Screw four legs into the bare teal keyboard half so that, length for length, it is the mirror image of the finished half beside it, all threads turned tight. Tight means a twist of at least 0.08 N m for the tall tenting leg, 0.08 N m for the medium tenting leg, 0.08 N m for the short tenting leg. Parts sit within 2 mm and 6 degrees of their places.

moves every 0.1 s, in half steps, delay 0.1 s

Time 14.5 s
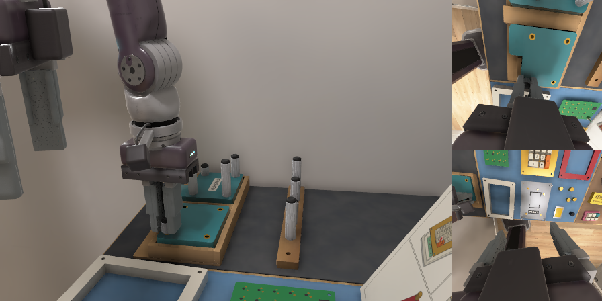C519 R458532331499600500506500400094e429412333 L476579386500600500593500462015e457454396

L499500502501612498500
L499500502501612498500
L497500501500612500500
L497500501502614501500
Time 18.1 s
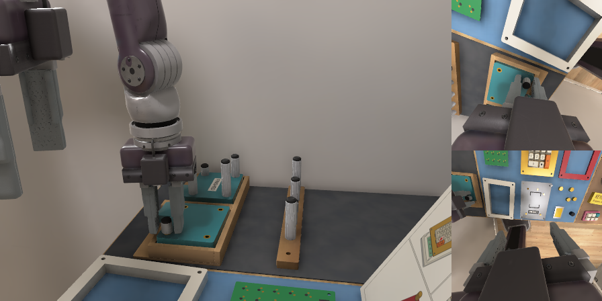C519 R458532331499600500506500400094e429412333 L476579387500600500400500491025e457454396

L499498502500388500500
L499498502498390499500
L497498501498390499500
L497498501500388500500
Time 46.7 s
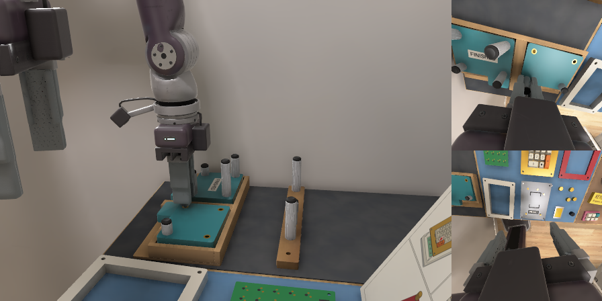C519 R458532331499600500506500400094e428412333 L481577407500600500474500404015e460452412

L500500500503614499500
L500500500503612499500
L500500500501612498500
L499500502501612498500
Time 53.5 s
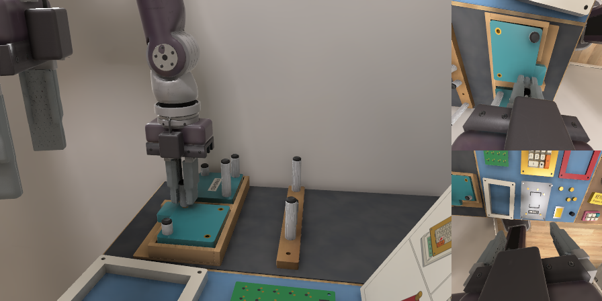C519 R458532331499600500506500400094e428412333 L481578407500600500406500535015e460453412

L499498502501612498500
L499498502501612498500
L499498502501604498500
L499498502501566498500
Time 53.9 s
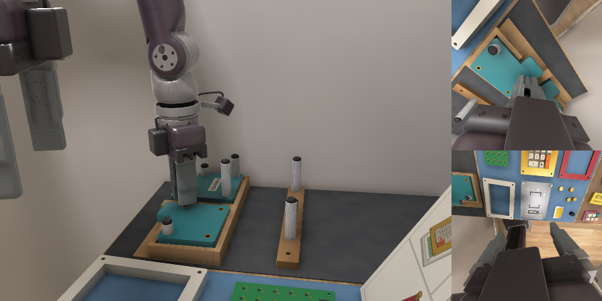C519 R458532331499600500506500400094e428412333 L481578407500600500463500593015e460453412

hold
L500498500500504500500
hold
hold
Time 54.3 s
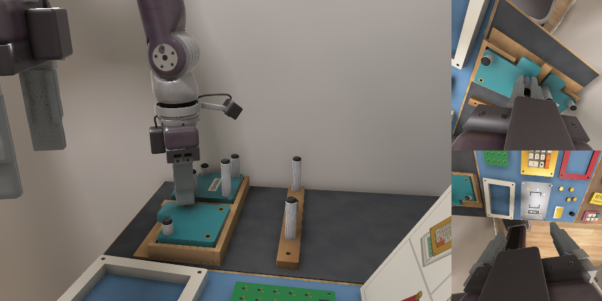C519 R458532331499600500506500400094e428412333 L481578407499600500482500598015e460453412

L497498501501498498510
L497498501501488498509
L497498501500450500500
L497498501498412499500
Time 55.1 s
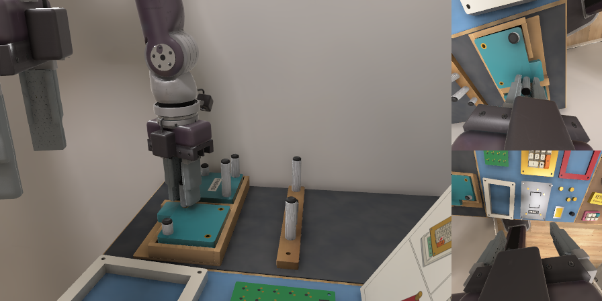C519 R458532331499600500506500400094e428412333 L481578407500600500413500550024e460453412

L497500501497388501500
L497500501498388499500
L497498501500388500500
L497498501500388500500
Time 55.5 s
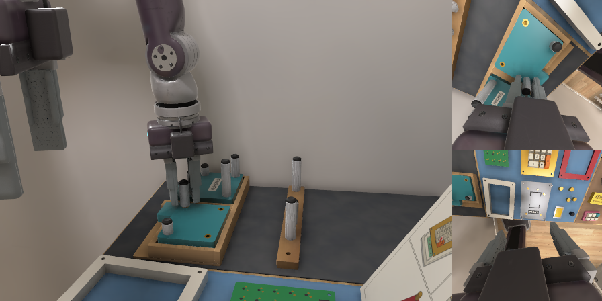C519 R458532331499600500506500400094e428412333 L481578407500600500405500470024e460453412

L497498501500388500500
L497498501498388499500
L497498501498388499500
L497500501497390501500
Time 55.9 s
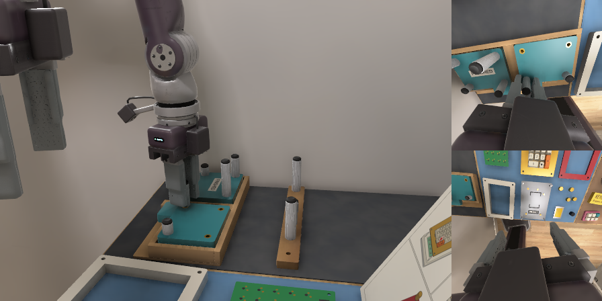C519 R458532331499600500506500400094e428412333 L481578407500600500458500409024e459453412

L500500500497390501500
L499498502500388500500
L497498501500388500500
L497498501498388499500
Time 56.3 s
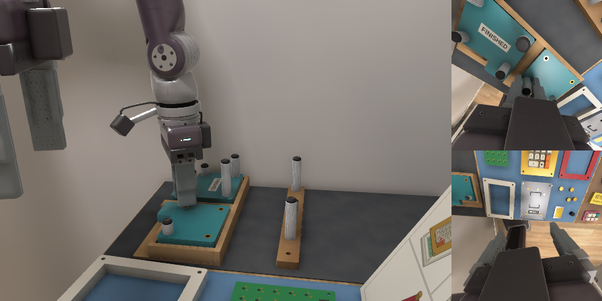C519 R458532331499600500506500400094e428412333 L481578407500600500539500408024e459453412

L498498499498388499500
L499498502500388500500
L499498502500388500500
L497498501498388499500
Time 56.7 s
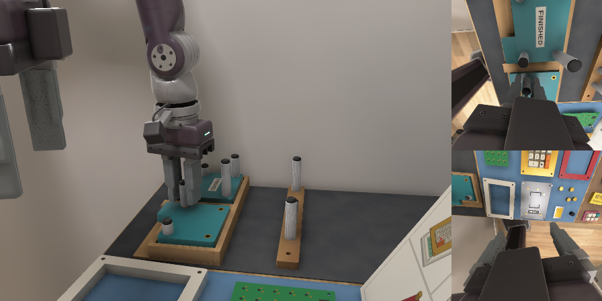C519 R458532331499600500506500400094e428412333 L481578407500600501594500466024e459453412

L498498499498388499500
L498500499498388499500
L499500502498390499500
L499498502500396500476
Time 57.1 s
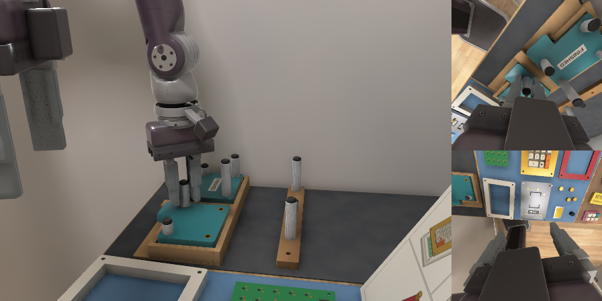C519 R458532331499600500506500400094e428412333 L481578407500600500588500547024e459453412

L497498501500432500500
L498498499500480500500
L498498499500540500500
L500498500500588500500
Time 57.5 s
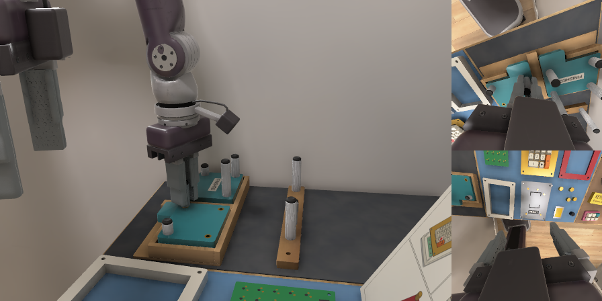C519 R458532331499600500506500400094e428412333 L481578407500600500567500575015e459453412

L497498501500610500500
L497498501501612498500
L497498501501612498500
L499498502500612500500
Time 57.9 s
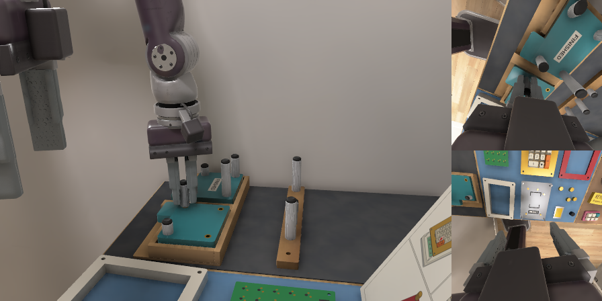C519 R458532331499600500506500400094e428412333 L481578407500600500600500505015e459453412

L499498502502612501500
L500498500501612498500
L497498501501614498500
L497498501501614498500
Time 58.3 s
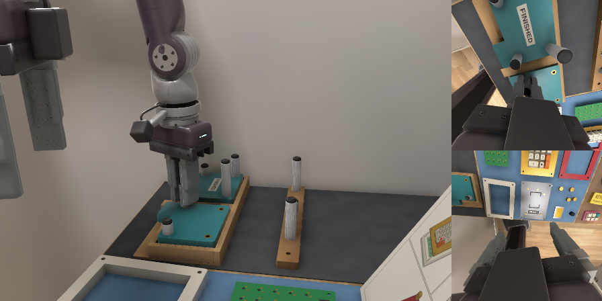C519 R458532331499600500506500400094e428412333 L481578407500600500571500429015e459453412

L497498501501612498500
L497498501500612500500
L497498501500612500500
L500498500501612498500
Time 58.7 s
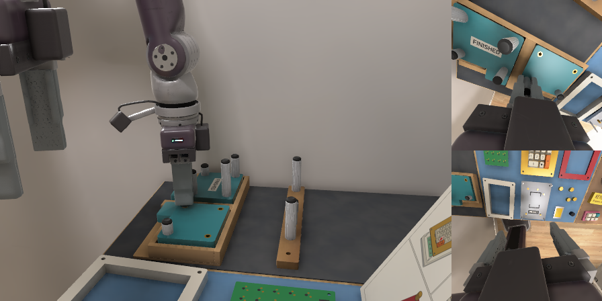C519 R458532331499600500506500400094e428412333 L481578407499600500495500400015e459453412

L500498500501614498500
L500498500501614498500
L499498502501612498500
L497498501501612498500
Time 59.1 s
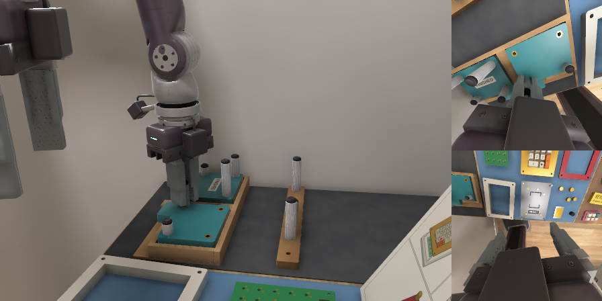C519 R458532331499600500506500400094e428412333 L481578407500600500422500437015e459454412

L497498501501612498500
L499498502501612498500
L499498502501614498500
L499498502501614498500
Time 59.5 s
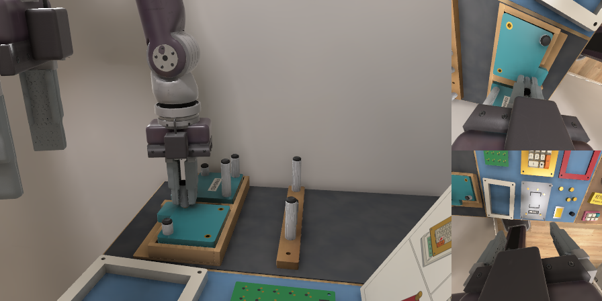C519 R458532331499600500506500400094e428412333 L481578407499600500401500515015e459454412

L499498502501612498500
L499498502501612498500
L499498502501612498500
L499498502501606498500
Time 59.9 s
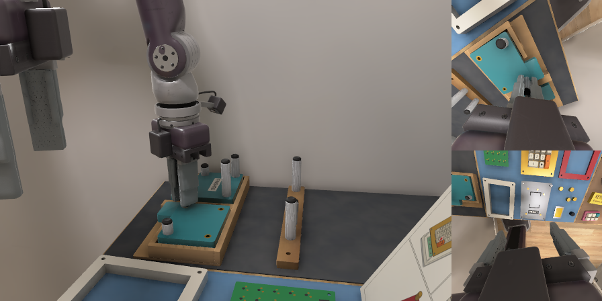C519 R458532331499600500506500400094e428412333 L481578407499600500445500583015e459454412

L499498502501568498500
hold
hold
hold
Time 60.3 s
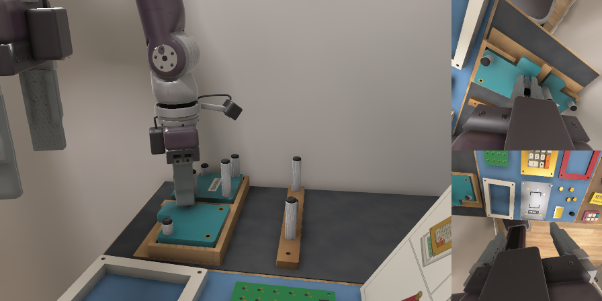C519 R458532331499600500506500400094e428412333 L481578407500600500482500598015e459454412

L499498502501498498510
L499498502500488500509
L497498501500450500500
L497498501498412499500
L497498501498392499500
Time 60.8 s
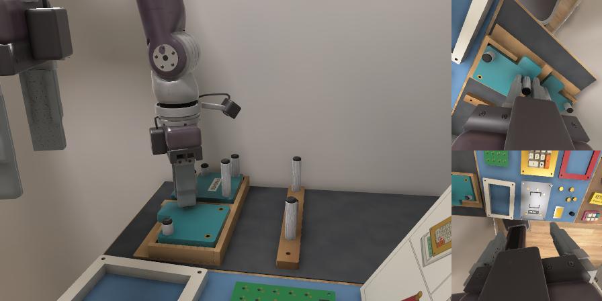C519 R458532331499600500506500400094e428412333 L481578407500600500466500594024e459454412

L498498499500388500500
L500498500500388500500
L499500502500388500500
L497500501500388500500
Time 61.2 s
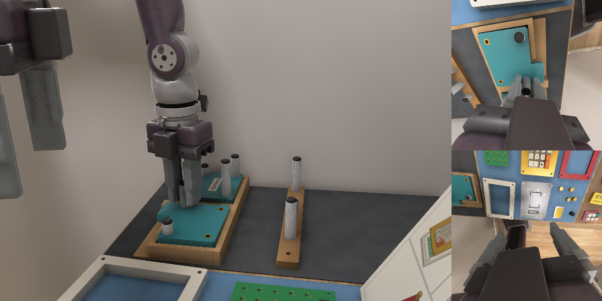C519 R458532331499600500506500400094e428412333 L481578407500600500409500541024e459453412

L497498501498388499500
L497498501498388499500
L497498501500390500500
L498498499499388502500
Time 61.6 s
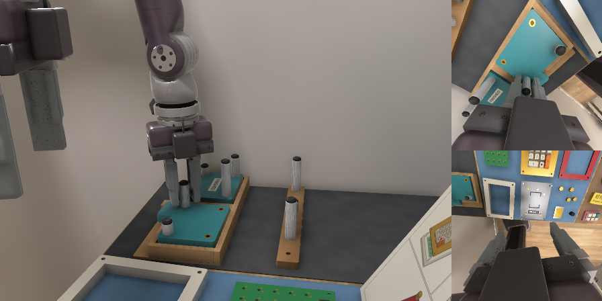C519 R458532331499600500506500400094e428412333 L481578407500600500408500460024e459453412

L500498500498388499500
L499498502498388499500
L497498501498388499500
L497498501499388502500
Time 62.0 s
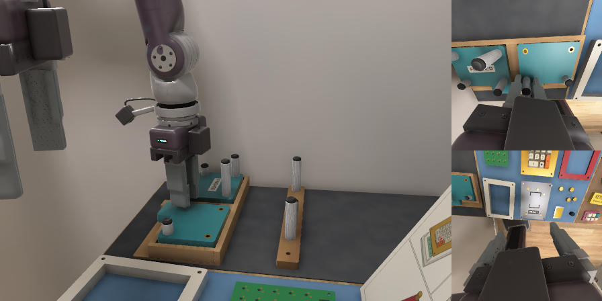C519 R458532331499600500506500400094e428412333 L481578407500600500468500405024e459453412

L497500501499388502500
L499500502498388499500
L499498502498388499500
L497498501500388500500
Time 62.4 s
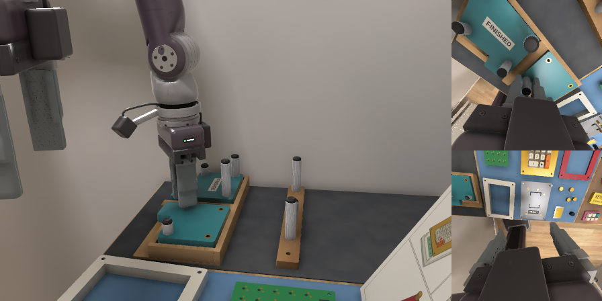C519 R458532331499600500506500400094e428412333 L481578407500600500548500412024e459454412

L498498499500388500500
L498498499498390499500
L497498501498390499500
L497498501500388500500
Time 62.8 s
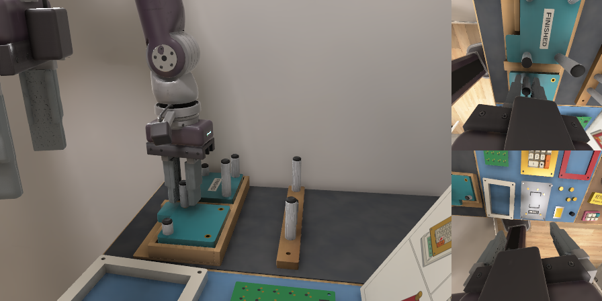C519 R458532331499600500506500400094e428412333 L481578407500600500597500476024e459454412

L499498502500388500500
L499500502498388499500
L497500501498396499476
L498498499500432500500
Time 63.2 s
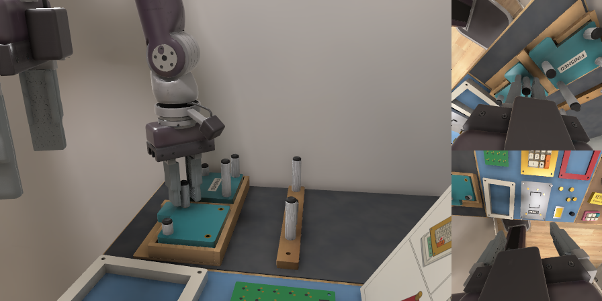C519 R458532331499600500506500400094e428412333 L481578407500600500583500556024e458454412

L498498499500480500500
L500498500500540500500
L499498502501588498500
L499498502501608498500
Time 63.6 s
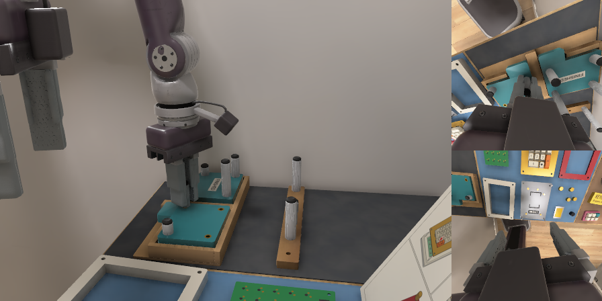C519 R458532331499600500506500400094e428412333 L481578407500600500572500569015e458454412

L499498502502612501500
L497498501502612501500
L497498501501614498500
L497498501501614498500
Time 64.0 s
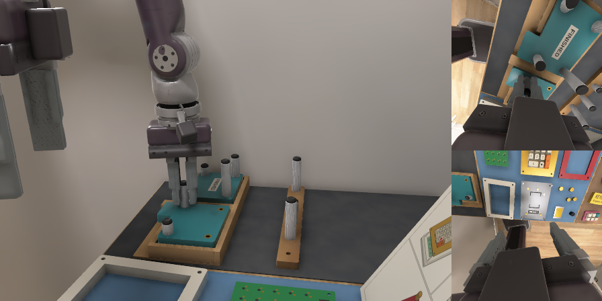C519 R458532331499600500506500400094e428412333 L481578407500600500600500495015e459454412

L499498502501612498500
L500498500501612498500
L500498500503612499500
L499498502501612498500
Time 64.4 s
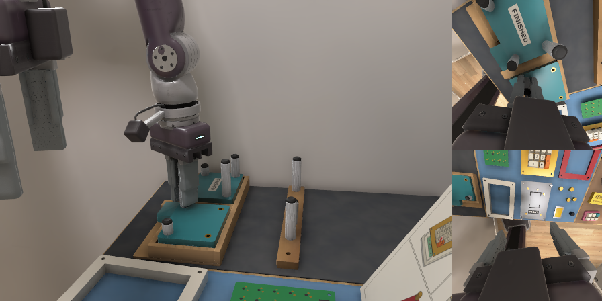C519 R458532331499600500506500400094e428412333 L481578407500600500563500422015e459454412

L497498501500612500500
L497498501502612501500
L497498501501612498500
L497498501501614498500
